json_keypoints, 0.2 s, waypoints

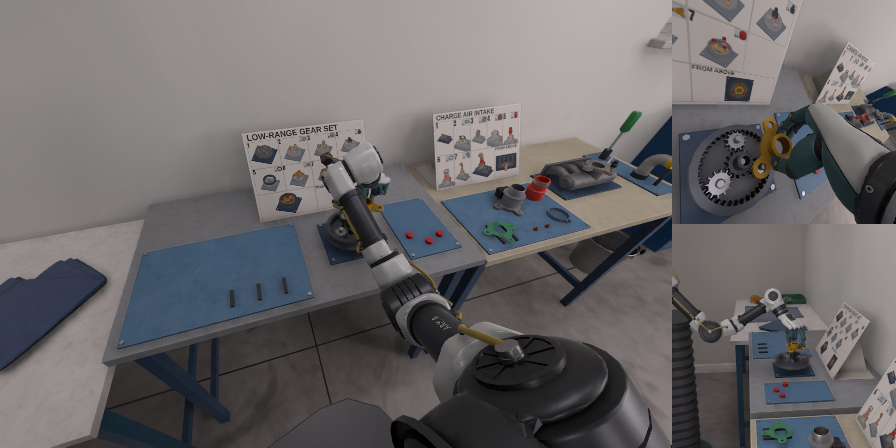R 542 -466 134, 1 0 -100, 54 -84 1, 32, tips 15 22 124, 24 68 126, 6 70 124, -10 43 56, -22 42 51. Base. Head -33 43. Camera 67 -50 640, 60 -39 -69, -54 -84 0
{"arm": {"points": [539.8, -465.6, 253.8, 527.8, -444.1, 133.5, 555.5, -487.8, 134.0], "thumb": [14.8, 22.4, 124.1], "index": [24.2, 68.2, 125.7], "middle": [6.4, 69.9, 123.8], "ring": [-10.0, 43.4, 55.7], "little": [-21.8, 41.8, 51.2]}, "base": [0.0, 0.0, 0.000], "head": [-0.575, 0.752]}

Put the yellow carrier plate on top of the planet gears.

{"arm": {"points": [547.9, -425.6, 250.0, 540.2, -410.1, 129.8, 558.6, -441.8, 130.1], "thumb": [18.0, 42.5, 119.0], "index": [21.9, 52.9, 121.4], "middle": [6.3, 65.3, 122.1], "ring": [-10.2, 43.7, 55.5], "little": [-21.1, 41.0, 52.0]}}
